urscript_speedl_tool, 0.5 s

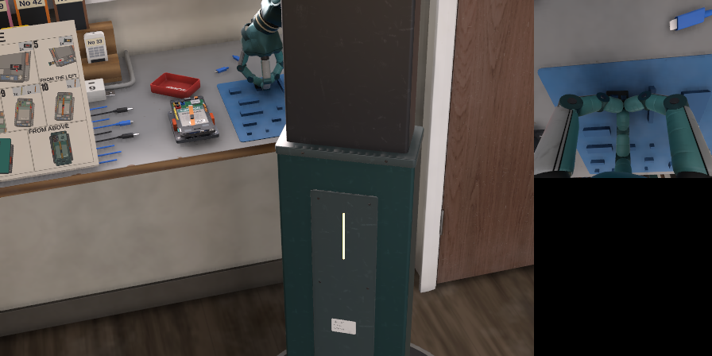R -52 973 1862, 0 100 0, 93 0 -36, 5, tips 0 -9 137, 10 6 137, -10 6 137. Base. Camera 979, -3 55 83, 100 5 0

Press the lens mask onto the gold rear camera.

speedl(in_tool([0.000, 0.000, -0.017, 0.00, 0.00, 0.00]), a=5)
rq_move(255)
set_thumb([0.000, 0.003, -0.002])
set_index([-0.004, 0.000, -0.003])
set_middle([0.003, -0.002, -0.001])
set_base([0.000, 0.000, 0.000])
